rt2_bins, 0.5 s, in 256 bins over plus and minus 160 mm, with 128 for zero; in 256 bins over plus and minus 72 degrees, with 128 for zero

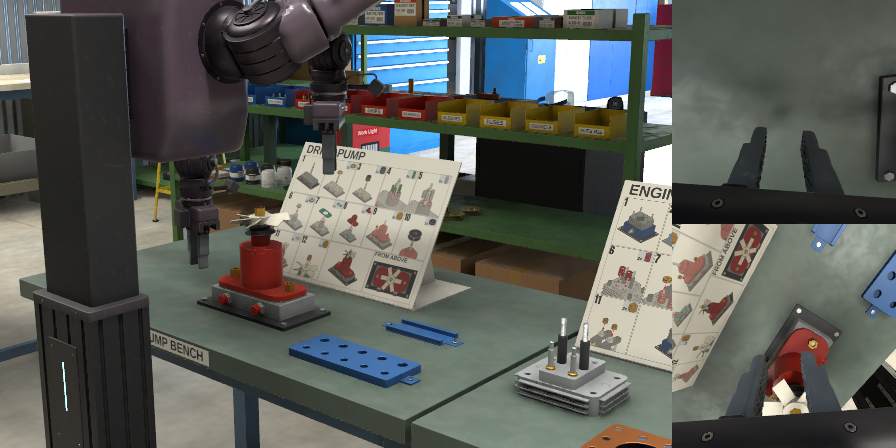R 341 -100 276, 0 0 -100, -80 -60 0, 29. L 284 218 51, 0 1 -100, -22 -98 -1, 29. Base. Camera -908 -1270 574, 71 66 -23, 68 -74 -1

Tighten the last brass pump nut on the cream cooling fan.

1 128 128 128 128 128 128 188 128 128 128 128 128 128 187 128 128 128
